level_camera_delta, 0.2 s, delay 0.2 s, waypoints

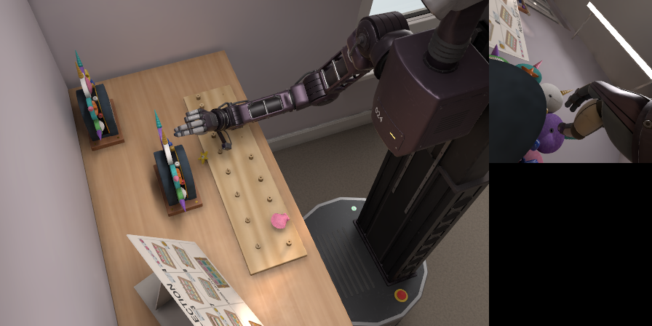R -171 1037 760, -94 -3 -34, 20 -86 -47, 28, tips 12 19 104, 20 60 105, 6 60 105, -8 34 55, -18 33 50. Base. Camera 1215, 0 84 54, 100 0 0

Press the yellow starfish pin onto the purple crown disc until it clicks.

R499500500500500500523t500474501i494526500m499476465r500500500l501500499 B500500500
